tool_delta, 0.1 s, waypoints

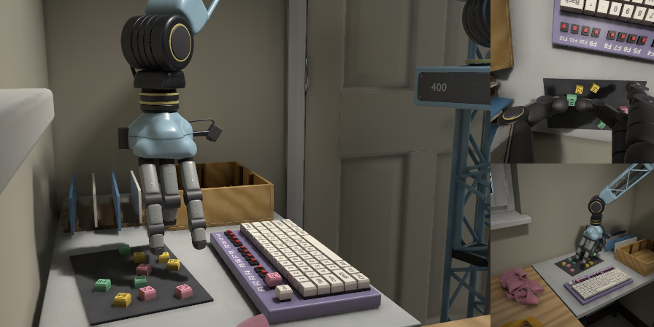R -135 238 784, -2 100 2, 39 3 -92, 10, tips 0 -19 158, 30 102 173, 0 15 160, -30 96 176. Base. Camera 306, 0 18 98, 100 0 0

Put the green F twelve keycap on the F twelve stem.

R529495499501502542490t500505497i500501500m500491496r500498500 B500500500
